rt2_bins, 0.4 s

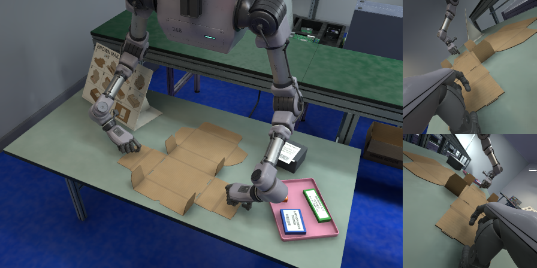R 177 -268 13, 2 18 -98, 10 98 18, 28, tips 15 17 108, 24 76 109, 5 43 74, -11 40 66, -27 38 59. L 227 254 13, -2 -18 -98, 10 98 -18, 28, tips 16 -17 109, 24 -76 110, 5 -43 74, -11 -40 66, -27 -38 59. Base. Camera 1083 508 1112, -69 -33 -65, -44 90 1

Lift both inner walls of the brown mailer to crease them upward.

0 128 132 119 128 128 128 181 128 128 128 128 128 128 128 128 128 128 128 128 128 128 128 128 123 119 128 128 128 181 128 128 128 128 128 128 128 128 128 128 128 128 128 128 128 128 128 128
